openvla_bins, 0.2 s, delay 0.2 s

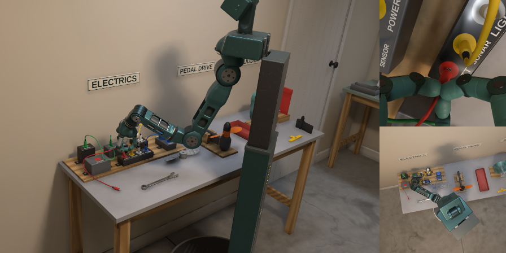R -320 118 1866, -23 89 39, 59 44 -67, 1, tips 0 -11 137, 5 3 135, -9 5 137. Base. Camera 1773, 9 -91 -41

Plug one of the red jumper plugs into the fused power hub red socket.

131 128 129 129 132 119 0 128 128 128 128 128 128 128 128 128 128 128 128
